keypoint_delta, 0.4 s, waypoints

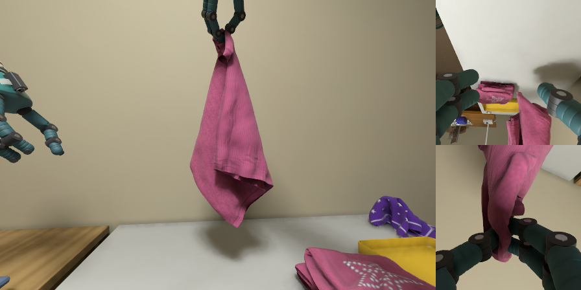R 6 -255 423, -10 75 65, -86 26 -43, 0, tips 0 -13 143, 12 0 145, -12 0 146. L -318 6 323, 55 83 6, -11 0 99, 59, tips 0 39 145, 12 -38 146, -12 -38 146. Base. Head -6 0. Camera 310, 0 0 100, 100 0 0

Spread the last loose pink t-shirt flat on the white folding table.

R509496498496503497503508490t500525486i500481488m500479487 L503509506524481507524482498t500500500i500500500m500500500 B500500500
